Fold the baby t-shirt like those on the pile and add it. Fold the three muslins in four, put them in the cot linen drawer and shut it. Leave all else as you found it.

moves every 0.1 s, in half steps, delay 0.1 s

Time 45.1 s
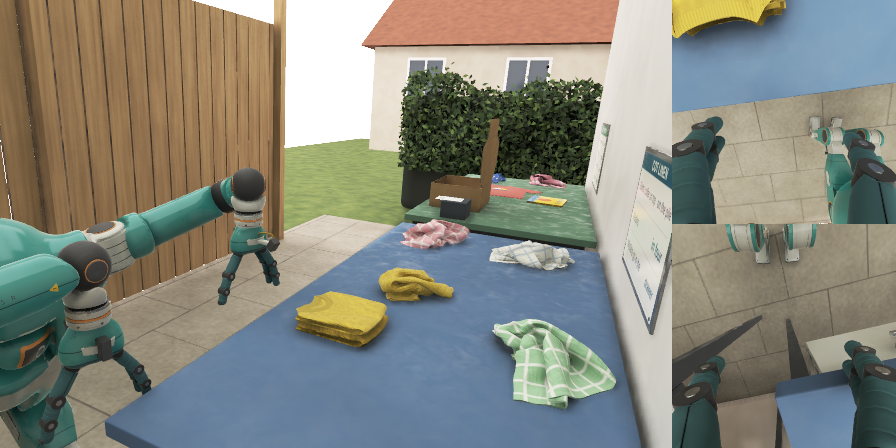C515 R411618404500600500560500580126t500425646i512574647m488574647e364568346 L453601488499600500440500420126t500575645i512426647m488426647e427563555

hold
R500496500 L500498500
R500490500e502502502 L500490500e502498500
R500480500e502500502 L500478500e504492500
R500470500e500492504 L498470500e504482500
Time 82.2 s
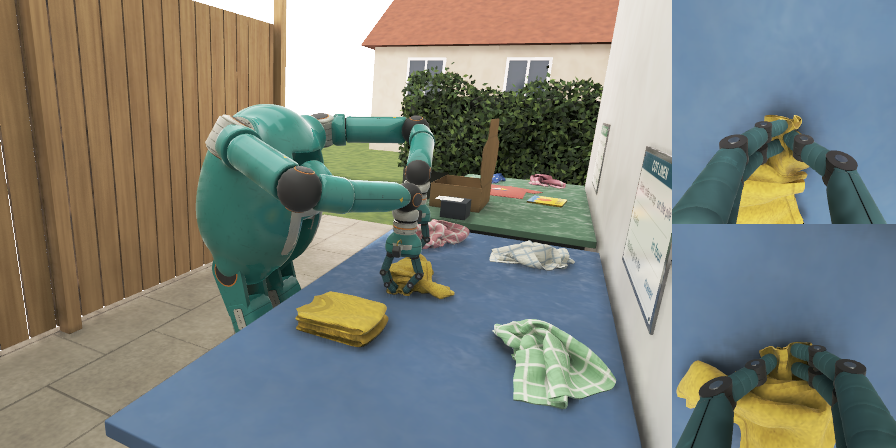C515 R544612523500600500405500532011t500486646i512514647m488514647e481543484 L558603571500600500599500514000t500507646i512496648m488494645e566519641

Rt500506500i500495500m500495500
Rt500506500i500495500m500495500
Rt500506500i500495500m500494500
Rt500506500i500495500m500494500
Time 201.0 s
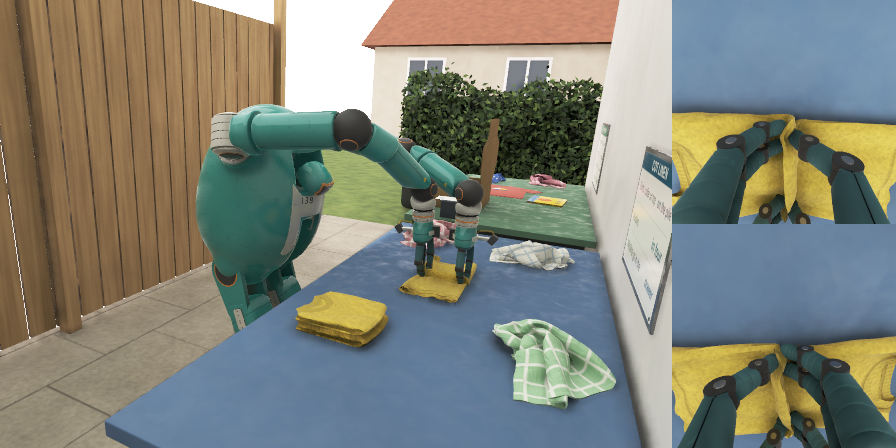C515 R564612555508600501545496589001t500487646i512504647m488505647e508514517 L588612544500600500457500410001t500513646i512495647m488494647e553535607

hold
R500502500 L500502500
R498490501 L500490500
R498474501 L501474502
R498452501e492464497 L499454503
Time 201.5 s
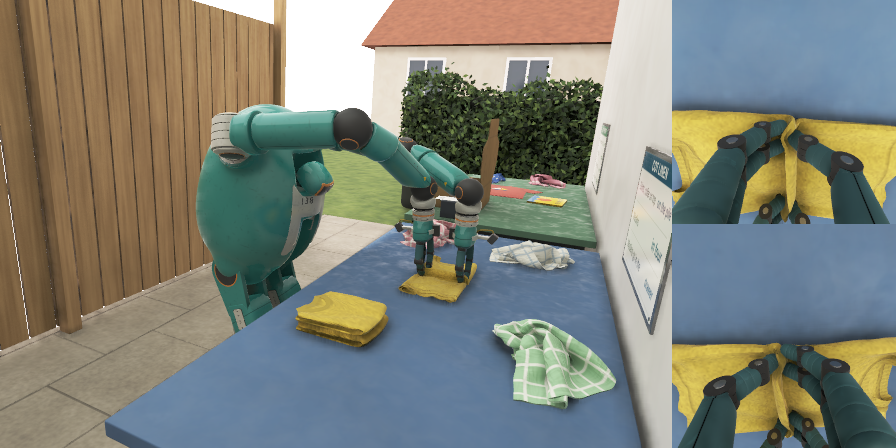C515 R564611555508600501545496589000t500487646i512504647m488504647e508513516 L588610544500600500457500410000t500512646i512496647m488496646e553535607

R496438502e489454496 L496440502
R493434503e488456492 L495434502
R493436503501496502500e487460490 L495436502501496502500
R492432501501490502500e482460488 L493432503501490502500
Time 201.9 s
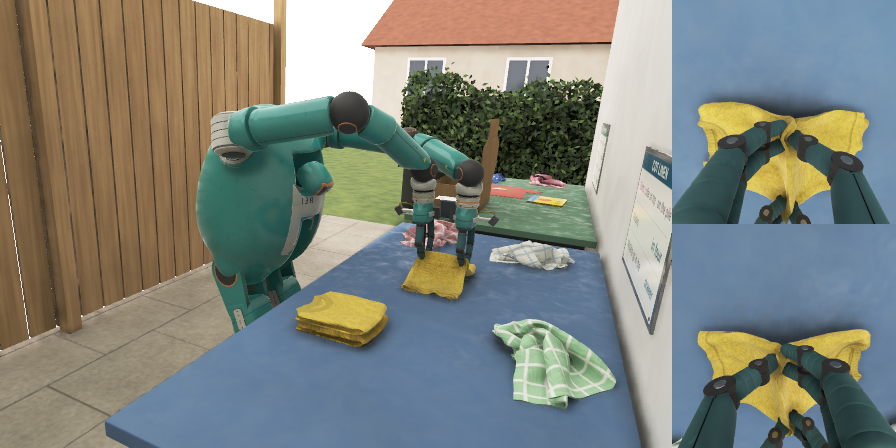C515 R563595555508600501544496590000t500487646i512504647m488504647e505502515 L587595544500600500458500409000t500511646i512496647m488496646e557525611

R490428498500484500500e478460485 L491430504500484500500
R485428496500482500500e477460482 L492428506500482500500
R482432493501482502500e476462480 L488432507501482502500
R480434489501484502500 L488436507500482500500
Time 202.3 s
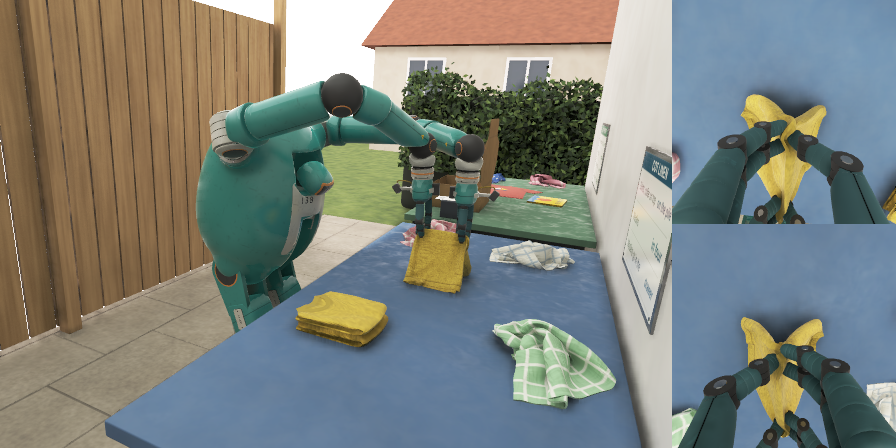C515 R560581554508600502533495594000t500487646i512504647m488504647e502495512 L585581545500600500468500405000t500511646i512496647m488496646e558518614

R482438488500482500500 L488438507500482500500
R481448487500480500500 L484448509500480500500
R482456484499478503500 L484458509498478501500
R481464482499472503500 L485464506498472501500
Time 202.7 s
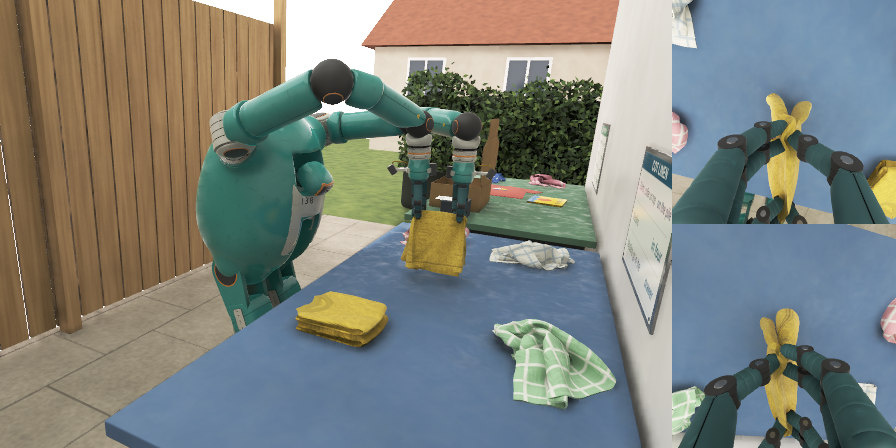C515 R556567551507600503517496598000t500488646i512504647m488504647e495487506 L582567547501600500484500401000t500511646i512496647m488496646e559509618

R482470479500468500500e476488476 L483470505500466500500
R481474476500466500500e474488474 L478472505500466500500e497474508
R480476474500466500500 L478476505500466500500
R479476472500466500500 L478476505498464501500
